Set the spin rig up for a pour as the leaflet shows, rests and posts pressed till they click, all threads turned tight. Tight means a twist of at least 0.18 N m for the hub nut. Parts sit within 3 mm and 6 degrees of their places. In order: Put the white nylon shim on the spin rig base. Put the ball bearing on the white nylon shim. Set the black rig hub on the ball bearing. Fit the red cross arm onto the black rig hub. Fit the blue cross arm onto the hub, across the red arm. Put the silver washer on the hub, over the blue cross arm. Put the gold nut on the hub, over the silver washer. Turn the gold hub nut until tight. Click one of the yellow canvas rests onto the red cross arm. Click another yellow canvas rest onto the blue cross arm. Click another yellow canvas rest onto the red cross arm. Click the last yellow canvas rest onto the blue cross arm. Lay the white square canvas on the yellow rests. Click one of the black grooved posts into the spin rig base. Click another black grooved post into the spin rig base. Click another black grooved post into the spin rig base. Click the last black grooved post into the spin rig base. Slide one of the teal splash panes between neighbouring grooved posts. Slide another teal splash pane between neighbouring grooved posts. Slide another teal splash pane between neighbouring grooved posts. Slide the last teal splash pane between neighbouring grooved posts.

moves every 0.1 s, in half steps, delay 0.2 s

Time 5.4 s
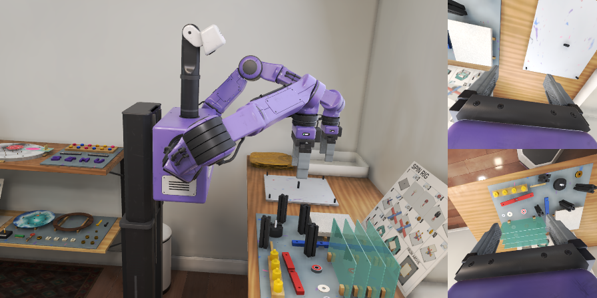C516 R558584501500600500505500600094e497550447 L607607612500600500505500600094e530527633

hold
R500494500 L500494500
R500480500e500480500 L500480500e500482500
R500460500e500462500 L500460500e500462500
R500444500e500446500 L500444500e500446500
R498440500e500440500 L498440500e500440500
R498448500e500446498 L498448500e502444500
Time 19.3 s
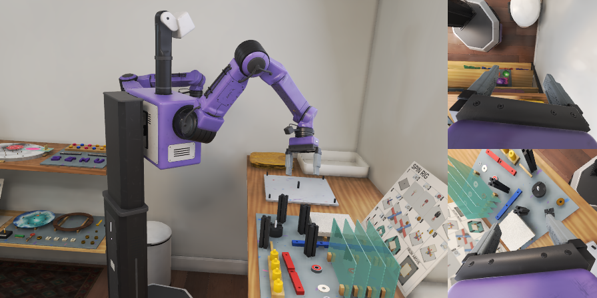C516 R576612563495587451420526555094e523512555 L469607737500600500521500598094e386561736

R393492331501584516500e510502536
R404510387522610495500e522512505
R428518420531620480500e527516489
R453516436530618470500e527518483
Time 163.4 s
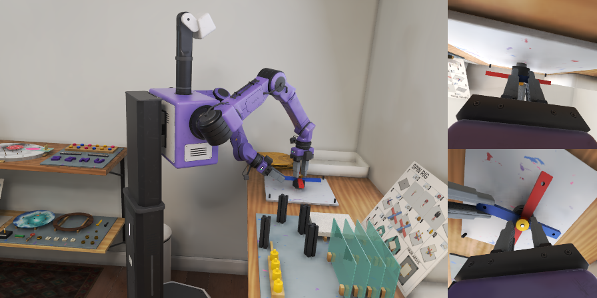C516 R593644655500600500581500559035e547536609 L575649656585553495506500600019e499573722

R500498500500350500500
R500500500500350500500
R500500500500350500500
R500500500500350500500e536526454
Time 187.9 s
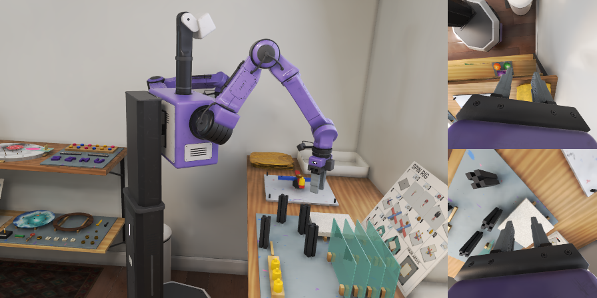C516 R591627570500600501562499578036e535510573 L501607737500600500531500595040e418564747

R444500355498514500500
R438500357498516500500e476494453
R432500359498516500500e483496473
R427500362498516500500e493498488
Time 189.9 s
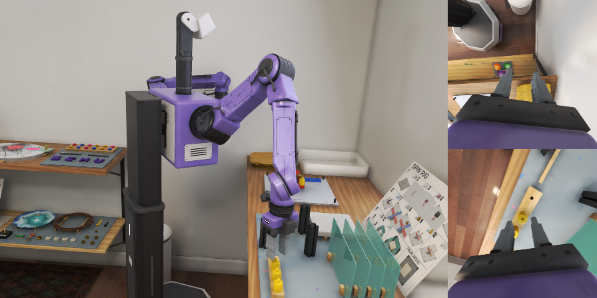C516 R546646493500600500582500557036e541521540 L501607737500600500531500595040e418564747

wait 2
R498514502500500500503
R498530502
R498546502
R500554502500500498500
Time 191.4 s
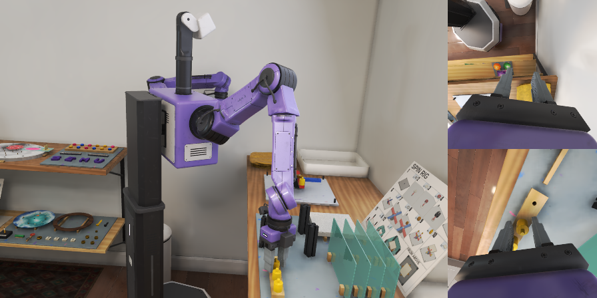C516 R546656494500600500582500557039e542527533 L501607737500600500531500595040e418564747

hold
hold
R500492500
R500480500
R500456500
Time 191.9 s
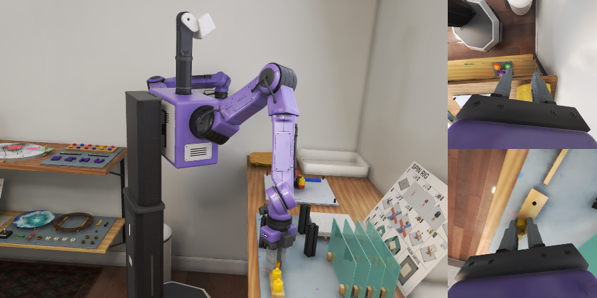C516 R546656494500600500582500557022e542527533 L501607737500600500531500595040e418564747

R500428500
R504400504500498500500
R513376511500494500500
R533372526500486502500
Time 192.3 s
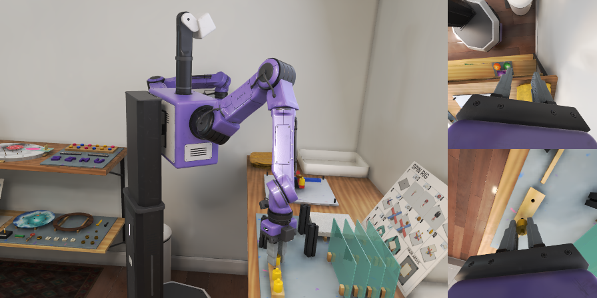C516 R546649493501600500582500557022e541524536 L501607737500600500531500595040e418564747

R559382547500476502500
R582404566500466502500e494466610
R601430583502458502500e497478602
R607452594502452500500e499488590
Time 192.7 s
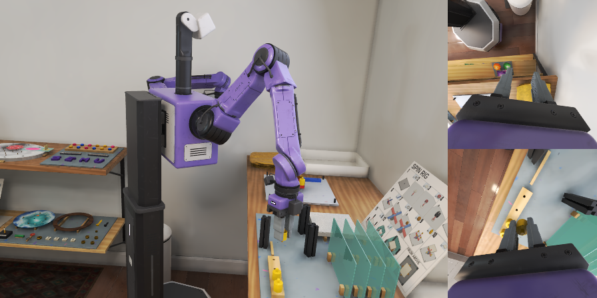C516 R551631498501600499578500563022e538514551 L501607737500600500531500595040e418564747

R610470604502450500500e500492578
R608482610502448500500
R606490617502448500500
R605496621500448500500
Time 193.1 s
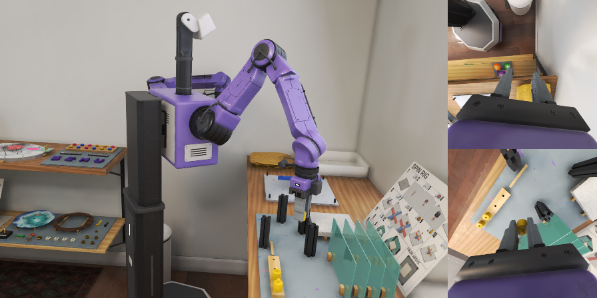C516 R567623511500600499561500579022e538512565 L501607737500600500531500595040e418564747

R601498625500448500500
R595500627500448500500
R589500631502448500500e505512554
R585500634502448500500
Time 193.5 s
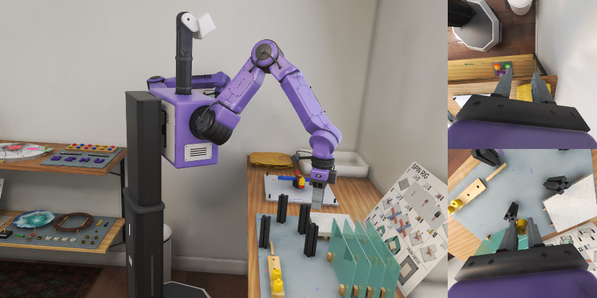C516 R584622532500600499534501594022e538512577 L501607737500600500531500595040e418564747

R581500638502448498500
R577502640502448500500
R572502642502448500500
R566500645502448500500
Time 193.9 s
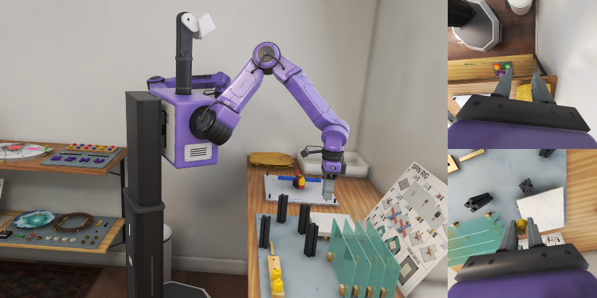C516 R595622549500600499511501599022e539514583 L501607737500600500531500595040e418564747

R560500647502448500500e505520550
R556500649502448498500
R550500650502448498500
R546502652502448500500
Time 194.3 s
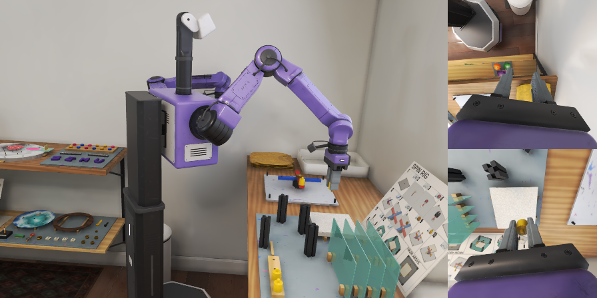C516 R605622574500600499481501598022e540518592 L501607737500600500531500595040e418564747

R540500652500450500500
R534500652500450500500
R528500655502450500500
R524502657502448500500e506538546
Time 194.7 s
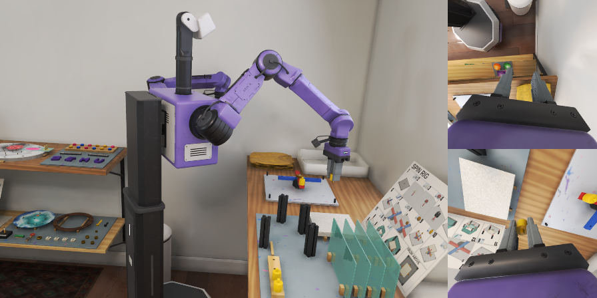C516 R611622597500600499456501590022e541522599 L501607737500600500531500595040e418564747

R518504657502448500500e508540544
R512508656502448500500e514542535
R506512656502450500500e516544531
R500520654502450500500e523550527
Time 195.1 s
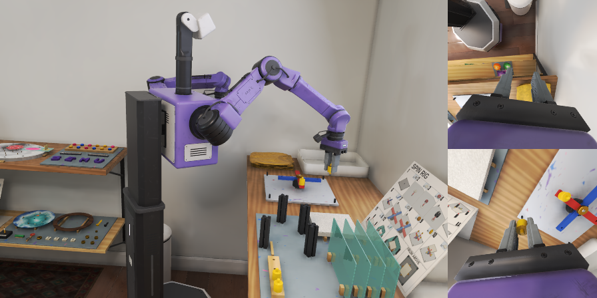C516 R614622617500600499436500577022e542526604 L501607737500600500531500595040e418564747

R496532650500450500500e526560529
R493548637502456498500
R492564613502464498500
R492568581502474498500e523562521
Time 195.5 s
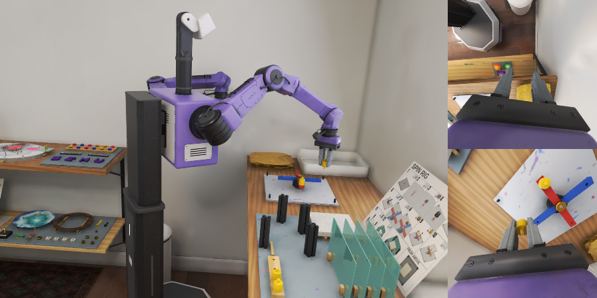C516 R614627643500600499416500555022e546536610 L501607737500600500531500595040e418564747

R495560548e522548509
R499542522
R500524508
R498512502500498500500
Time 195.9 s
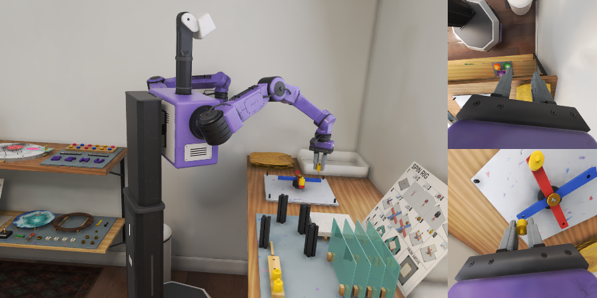C516 R613636653500600500411500545022e549544613 L501607737500600500531500595040e418564747

hold
hold
hold
hold
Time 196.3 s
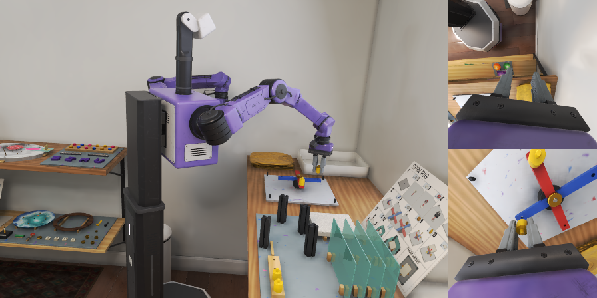C516 R613637654500600500410500544022e549545613 L501607737500600500531500595040e418564747

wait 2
R502510498502500500500
R502522496
R502530496
R500530498
R500526498
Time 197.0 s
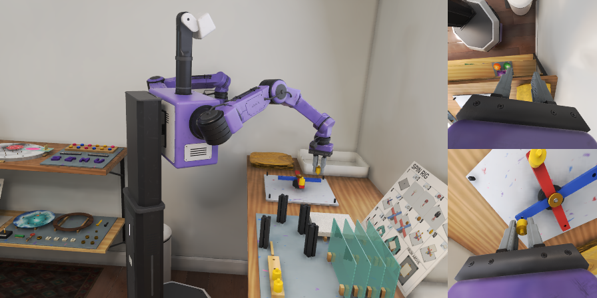C516 R613638654500600500410500544022e550546612 L501607737500600500531500595040e418564747

R500522500
R500518500
R500516500
hold
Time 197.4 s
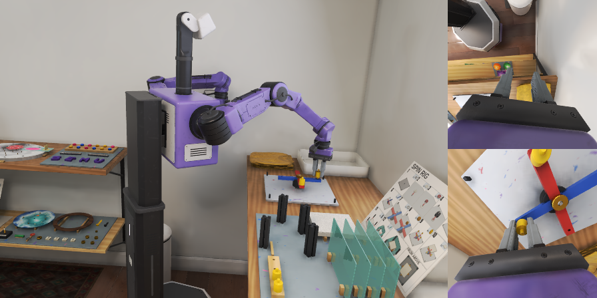C516 R613643653500600500410500544022e551548613 L501607737500600500531500595040e418564747

hold
hold
hold
R500502500500500504500
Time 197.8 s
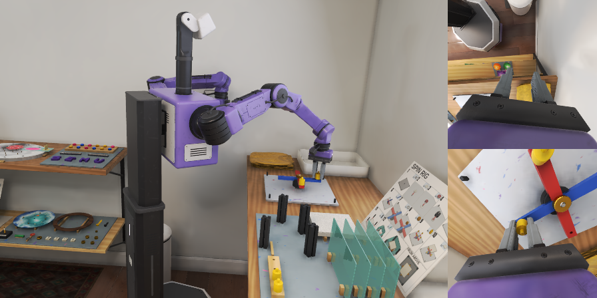C516 R613645653500600500410500544022e551549613 L501607737500600500531500595040e418564747

R500504498500500506500
R502508498501500510500
R502510498503500510500
R502514500503500510500
R502516500500500508500
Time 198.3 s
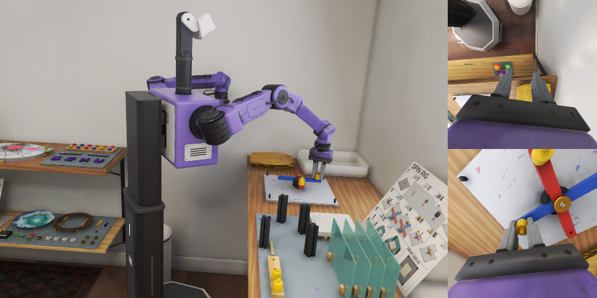C516 R613645653498600501410498544022e552551612 L501607737500600500531500595040e418564747

R502518500500500506500
R500520500500500506500
R500524500
R500526500500500504500
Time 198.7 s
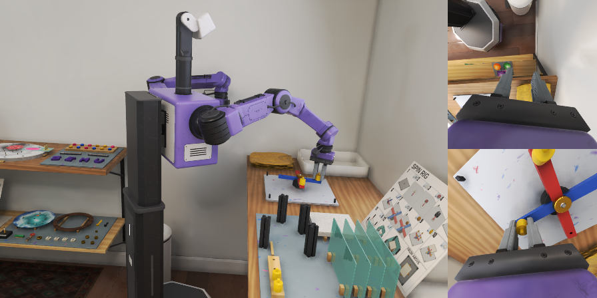C516 R613646653493600501411494544022e554554611 L501607737500600500531500595040e418564747

hold
hold
R498514498500500500500
R498504498500500496500
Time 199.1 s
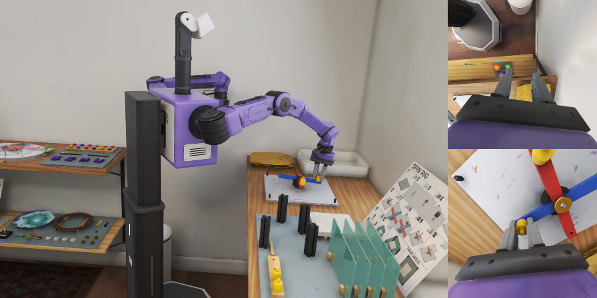C516 R613647653492600501411492544022e555557611 L500607737500600500531500595040e418564747

R498498498500500494500
R498492500497500490500
R496490500497500488500
R496488500497500486500
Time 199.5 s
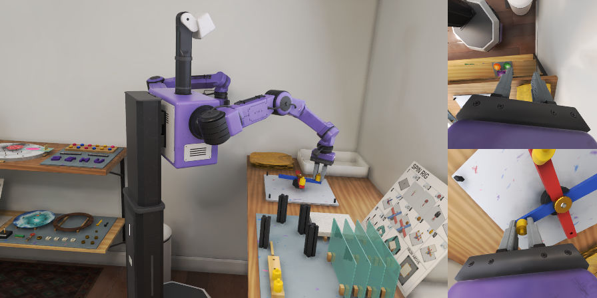C516 R613647653493600502411493545022e555555611 L501607737500600500531500595040e418564747

R498488500
R498488500500500492500
hold
R500492498
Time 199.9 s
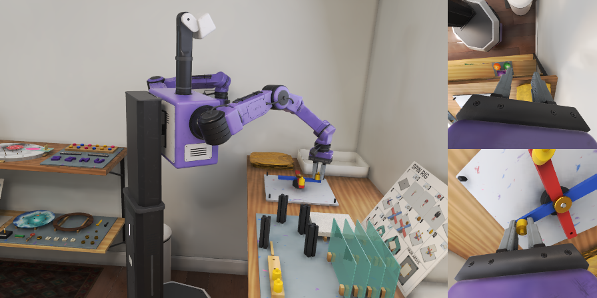C516 R613645653500600500410500545022e551549613 L501607737500600500531500595040e418564747

hold
hold
hold
R500502500500500502500
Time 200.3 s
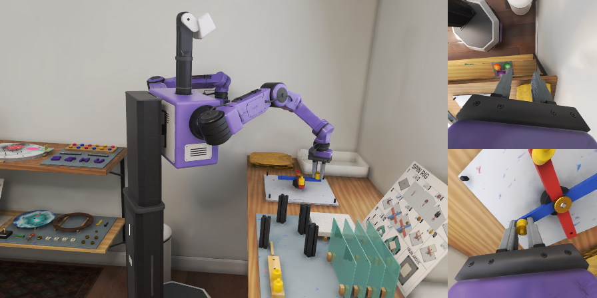C516 R613644653501600501410501545022e551548613 L501607737500600500531500595040e418564747

R500504500
hold
R500504500500500502500
hold
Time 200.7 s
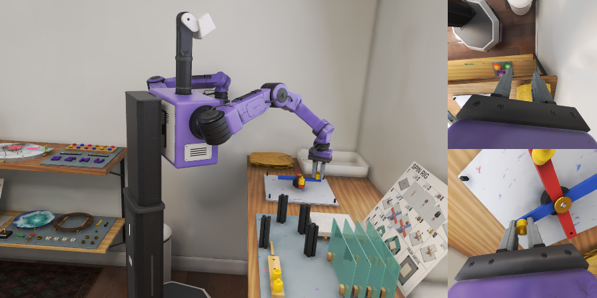C516 R613645653501600501410500545022e551549613 L501607737500600500531500595040e418564747

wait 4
R500498498
hold
hold
R500498500500500500514
hold
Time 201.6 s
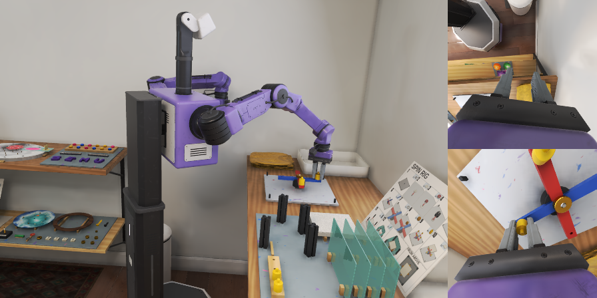C516 R613645653500600501410500545022e551549613 L501607737500600500531500595040e418564747

R500498500
hold
R500498500
R500484500
R500466498
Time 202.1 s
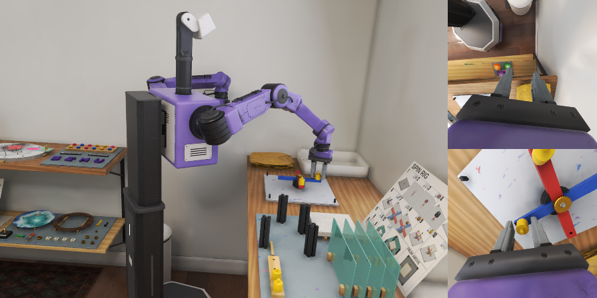C516 R613645653500600501410500545036e551549613 L501607737500600500531500595040e418564747

R497436490500504500500
R493414474500508500500
R485410443500518500500
R477422407500528502500
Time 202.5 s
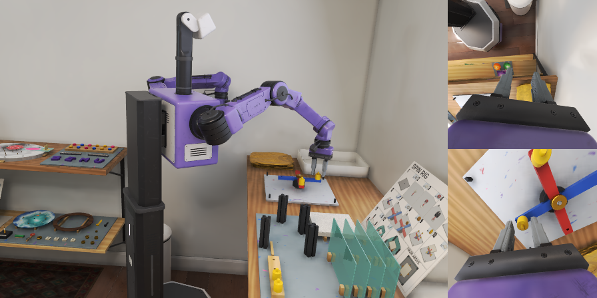C516 R613640653500600501411500545036e551547612 L501607737500600500531500595040e418564747

R469446375500538502500e460404456
R464468356500544502500e459412452
R460486346500548502500
R458494344498548502500
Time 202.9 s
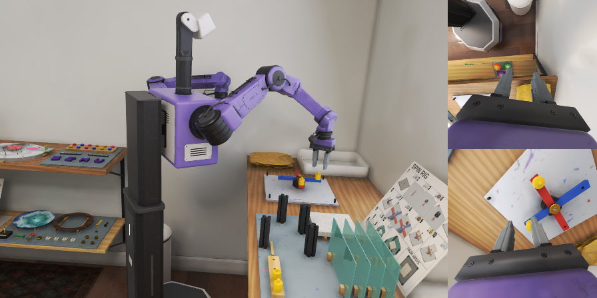C516 R609628637500600501420500560036e544530605 L501607737500600500531500595040e418564747

R454498344498548502500
R454500344498548502500
R452502344498550502500
R450502344498550500500
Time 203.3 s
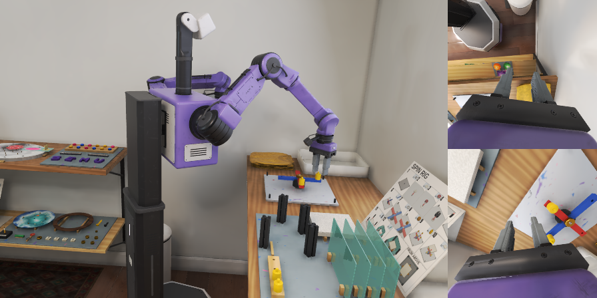C516 R604627617500600501435499576036e541522599 L501607737500600500531500595040e418564747

R448502347498550500500
R448500347498548500500
R446500349500548502500
R446500349500548502500e483476449
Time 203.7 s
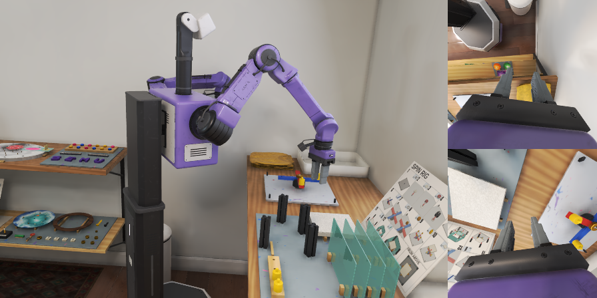C516 R596627590501600501459500591036e536513588 L501607737500600500531500595040e418564747

R444502349500548502500
R442502349498550502500
R440502351498548500500
R440500351498550500500
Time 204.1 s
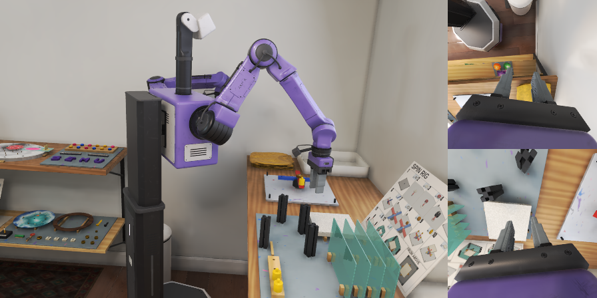C516 R589627568500600501483499599036e534510580 L501607737500600500531500595040e418564747

R438500351498548500500
R438500351498548502500
R436500351498548502500
R436500351498548502500
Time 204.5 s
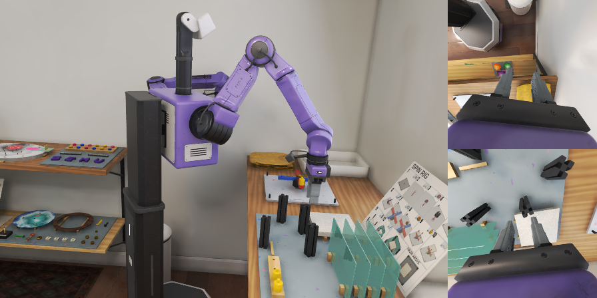C516 R581627548500600501505499600036e532508573 L501607737500600500531500595040e418564747

R434502351498550502500e509508449
R432502351498550500500e518514457
R432502353498550500500e530520466
R430500353498548500500e528524456
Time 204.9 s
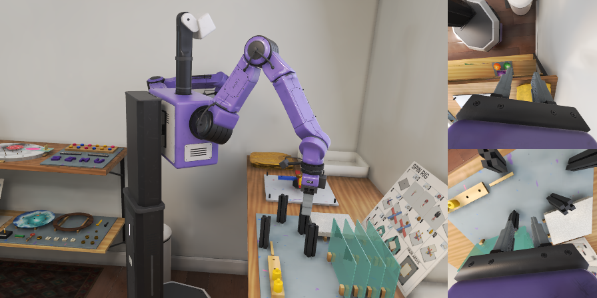C516 R571627523500600501533499594036e533509562 L501607737500600500531500595040e418564747

R430502353496548502500e525528445
R428506354498548502500e529534436
R428514356498548502500e528540426
R426524358498548500500e524546417
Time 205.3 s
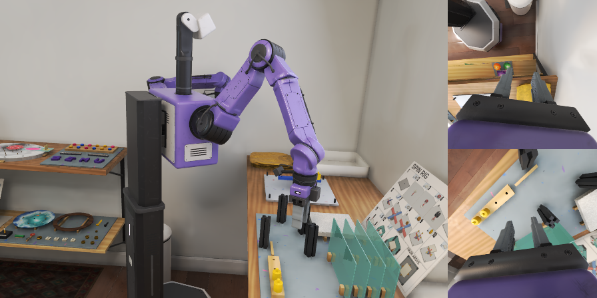C516 R562628504500600501553499585036e536511556 L501607737500600500531500595040e418564747

R429538362498546500500e525558409
R431554369496544500500e525570407
R442570391498536500500e521574411
R456580416496528500500
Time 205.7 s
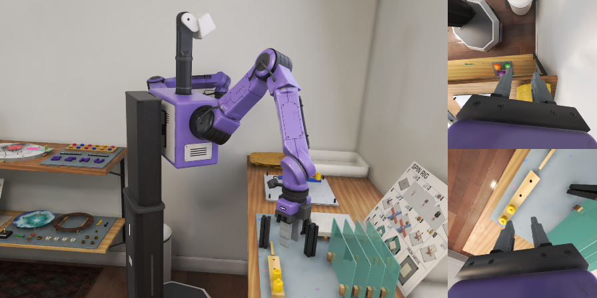C516 R550632481500600502574499567036e541520541 L501607737500600500531500595040e418564747

R473574447
R484558471
R493536488498504500500
R498518496
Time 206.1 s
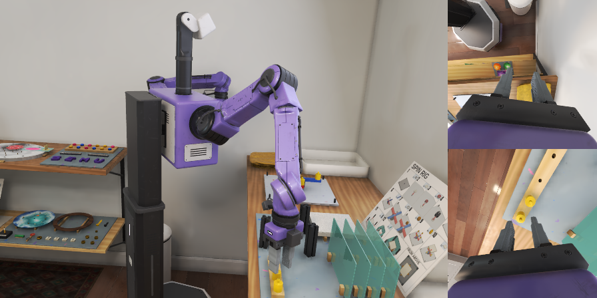C516 R545643470500600501582500558036e542528531 L501607737500600500531500595040e418564747

hold
hold
hold
hold
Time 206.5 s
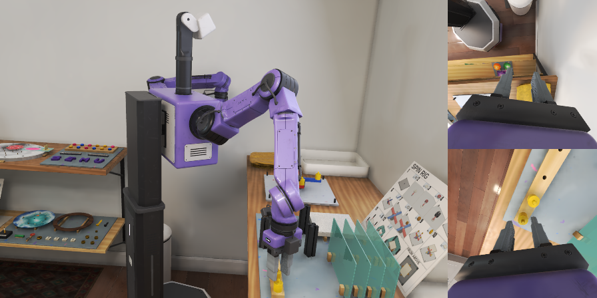C516 R545646470500600500582500557036e543531528 L501607737500600500531500595040e418564747

hold
R502514500500500500503
R502530500
R502546500
R502552500
R502546500500498500500
R500536500
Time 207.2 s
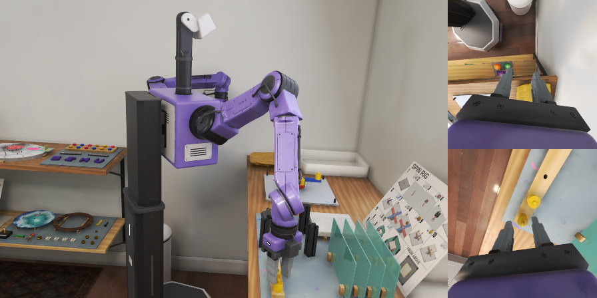C516 R545650469500600500582500557039e543534526 L501607737500600500531500595040e418564747

R500522500
hold
hold
hold
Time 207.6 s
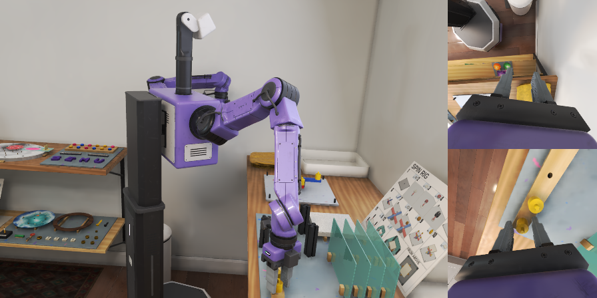C516 R545656469500600500582500557039e543537524 L501607737500600500531500595040e418564747

hold
R500500500500500500461
hold
hold
hold
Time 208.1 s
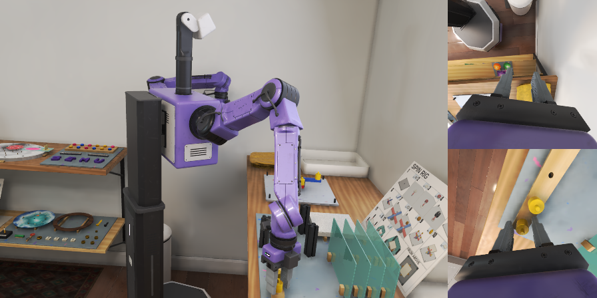C516 R545656469500600500582500557023e543537524 L501607737500600500531500595040e418564747

R500492500
R500478500
R502454504
R506426508
R517404523500498500500
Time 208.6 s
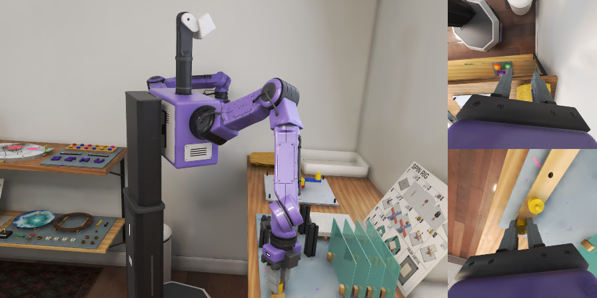C516 R545655469500600500582500557022e543537524 L501607737500600500531500595040e418564747

R532388544500496500500
R550390567500494500500
R563400591500492500500
R574418606502492500500e510444620
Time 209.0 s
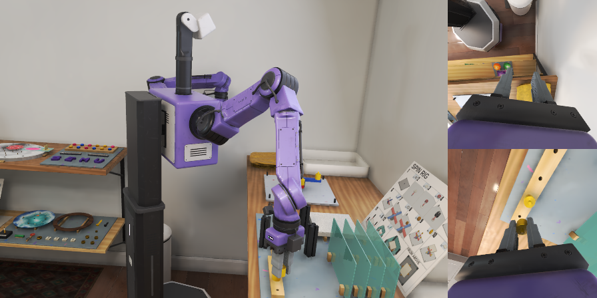C516 R547643472500600500582500558022e543529531 L501607737500600500531500595040e418564747

R578434620502490500500
R581450626502490502500
R581462632502490502500
R579472636502490502500
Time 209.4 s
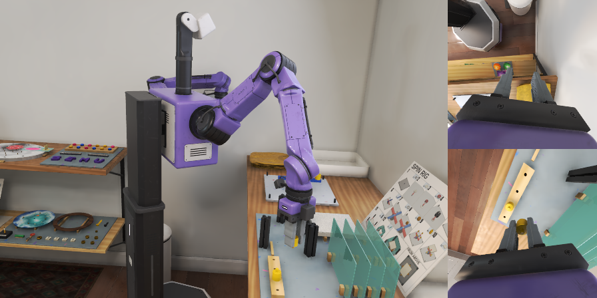C516 R557629486500600499579500561022e544519549 L501607737500600500531500595040e418564747

R575480640502490500500
R574486642502490500500
R570490645502488500500e485494603
R568494647502488500500
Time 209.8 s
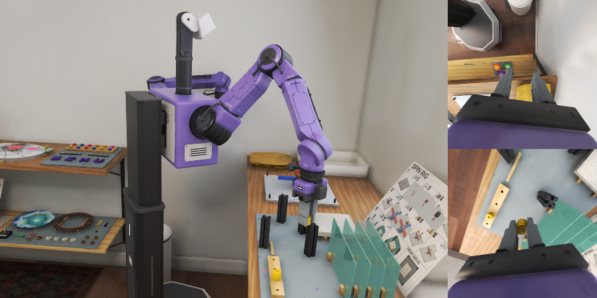C516 R570623509500600499575501566022e542515570 L501607737500600500531500595040e418564747

R564498649502488500500
R562500649502490500500
R558500651502490500500
R554500651502490500500e474512585
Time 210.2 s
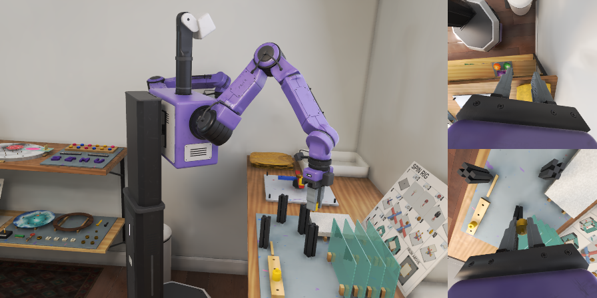C516 R579622528500600499572501569022e540515581 L501607737500600500531500595040e418564747

R552502653502488500500
R548502656502488500500e472510568
R544502658502488500500e470498540
R540502658502490500500e471494524
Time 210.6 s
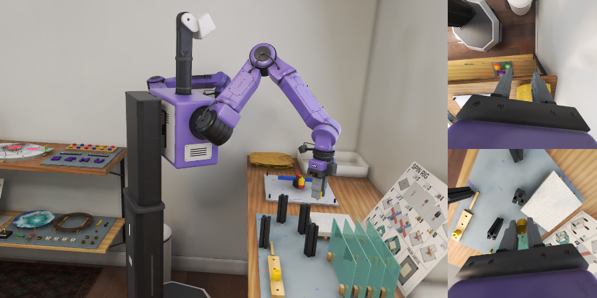C516 R588622553500600499568501574022e535517597 L501607737500600500531500595040e418564747

R538502658502490500500e476490509
R534500658502490500500e484492505
R532500661502488500500e490496503
R529500661502488498500e498498500
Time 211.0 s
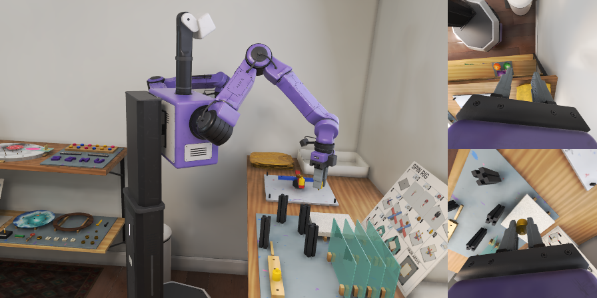C516 R593623576499600499563501577022e532516600 L501607737500600500531500595040e418564747

R525500661502488498500e502504504
R519500661502490498500e510508503
R514500659502490500500e516514507
R510502660502490500500e520520509
